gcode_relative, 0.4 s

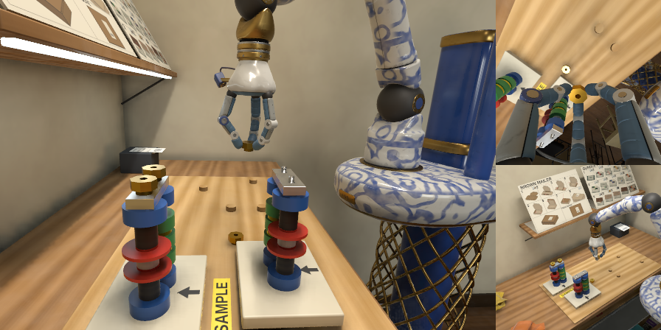R 510 75 204, 0 -1 -100, -100 6 0, 24, tips 0 -20 145, 18 10 145, -17 10 145. Base. Camera 713 600 300, -35 -91 -25, -94 35 4

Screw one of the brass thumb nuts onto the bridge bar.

G91 G1 X5.7 Y91.3 Z18.1 A0.1 B0.3 C14.6 S9.5
M100 (middle) 0.9 -0.1 0.0
